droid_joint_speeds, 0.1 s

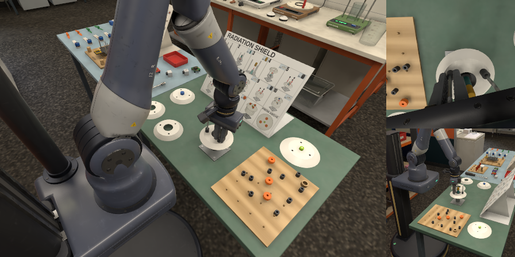R joints 5 32 113 0 35 -19, 392 -28 106, -1 0 -100, -25 97 0, 13. Torso joints 584. Base. Camera 11 -330 644, 45 52 -72, 77 -64 2

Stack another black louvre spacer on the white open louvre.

[-0.01, 0.01, 0.01, -0.01, -0.02, 0.02, 0.75, 0.000, 0.000, 0.000, 0.00]
